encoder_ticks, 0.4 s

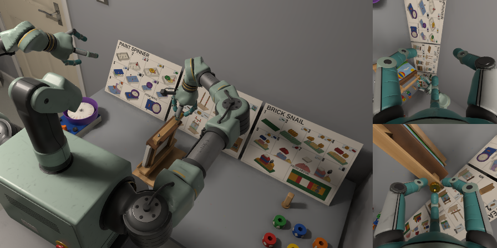R joints 97 11 -101 66 -99 87 -162, 597 -2 298, 1 21 -98, 99 15 4, 34, tips 0 -25 147, 22 13 146, -22 12 147. L joints 120 81 -97 129 -129 73 60, 507 360 502, 81 -14 -58, 56 51 66, 82, tips 0 49 147, 42 -24 147, -42 -24 147. Torso joints 498. Camera -224 -400 1129, 65 29 -70, 46 -88 7
3146,2178,895,2804,926,3038,205,34,0,-25,147,22,13,146,-22,12,147,3413,2975,941,3511,584,2878,2735,82,0,49,147,42,-24,147,-42,-24,147,498

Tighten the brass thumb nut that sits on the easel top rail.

3148,2173,892,2798,924,3042,202,5,0,-15,147,13,7,147,-12,7,147,3413,2975,941,3510,584,2877,2735,82,0,50,147,42,-24,147,-42,-24,147,498
